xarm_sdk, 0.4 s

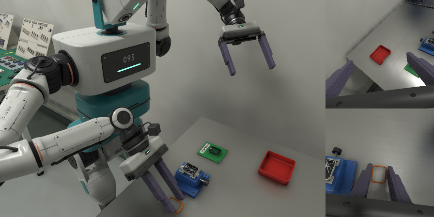R 490 -154 34, 68 8 -72, 12 -99 0, 35. L 458 272 279, 66 -41 -63, -59 -80 -10, 128. Base. Camera 726 -462 556, -58 63 -52, 73 68 1
right.set_servo_cartesian([490.0, -154.3, 34.0, -179.8, -43.6, 6.8])
right.set_gripper_position(234)
left.set_servo_cartesian([458.1, 271.9, 278.7, -170.6, -50.5, -44.0])
left.set_gripper_position(850)
base.move(0.0, 0.0, 0.0)

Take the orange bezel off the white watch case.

right.set_servo_cartesian([489.9, -154.4, 18.8, -179.7, -43.6, 6.7])
right.set_gripper_position(333)
left.set_servo_cartesian([458.1, 271.9, 278.8, -170.5, -50.5, -44.0])
base.move(-0.2, 0.0, 0.0)
